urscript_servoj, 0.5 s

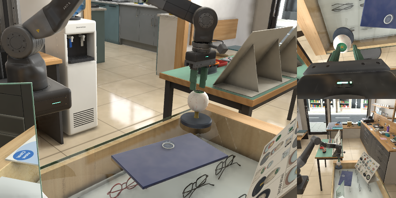R joints -43 55 56 0 69 43, 573 396 949, 0 0 -100, 0 -100 0, 41. Torso joints 479. Camera 1195 -416 1264, -69 64 -35, 67 74 4
servoj([-0.7570, 0.9585, 0.9716, -0.0006, 1.2112, 0.7556])
rq_move(160)
set_torso([0.479])

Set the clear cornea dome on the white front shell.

servoj([-0.5843, 0.9405, 1.1078, -0.0009, 1.0933, 0.5834])
rq_move(127)
